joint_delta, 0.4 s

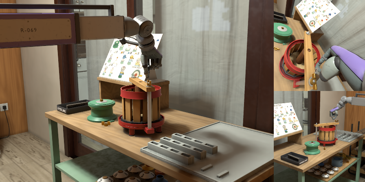R joints 0 91 151 23 -61 -40, 766 74 263, 0 0 -100, 83 56 0, 0, tips 17 39 117, 18 48 118, 6 34 83, -8 30 75, -17 31 67. Torso joints 696. Base. Camera -13 -948 456, 56 80 -20, 82 -58 -2

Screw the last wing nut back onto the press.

R450508486477507495509t498488505i497519505m500502503r500501503l499501504 B500500500
